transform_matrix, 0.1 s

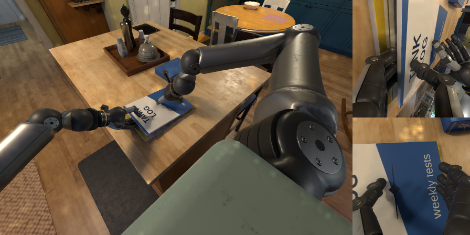R 529 -378 54, 61 -16 -77, -11 -99 11, 94, tips 0 -56 145, 23 55 147, 0 55 147, -23 55 147. L 527 -204 43, -1 -81 -59, -1 -59 81, 4, tips 0 7 141, 23 -14 148, 0 -15 148, -23 -14 148. Camera 111 -53 541, 46 -43 -78, -68 -74 0
right matrix: 0.782 -0.110 0.614 0.529 -0.015 -0.987 -0.158 -0.378 0.623 0.114 -0.774 0.054; gripper: 0.094; thumb: 0.000 -0.056 0.145; index: 0.023 0.055 0.147; middle: 0.000 0.055 0.147; ring: -0.023 0.055 0.147
left matrix: 1.000 -0.012 -0.010 0.527 -0.016 -0.588 -0.809 -0.204 0.004 0.809 -0.588 0.043; gripper: 0.004; thumb: 0.000 0.007 0.141; index: 0.023 -0.014 0.148; middle: 0.000 -0.015 0.148; ring: -0.023 -0.014 0.148

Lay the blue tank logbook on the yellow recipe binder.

right matrix: 0.790 -0.108 0.604 0.528 -0.008 -0.986 -0.167 -0.380 0.613 0.127 -0.780 0.047; gripper: 0.096; thumb: 0.000 -0.058 0.145; index: 0.023 0.056 0.147; middle: 0.000 0.056 0.147
left matrix: 1.000 -0.011 -0.012 0.526 -0.016 -0.608 -0.794 -0.207 0.002 0.794 -0.608 0.048; thumb: 0.000 0.009 0.141; index: 0.023 -0.013 0.148; middle: 0.000 -0.014 0.147; ring: -0.023 -0.013 0.147
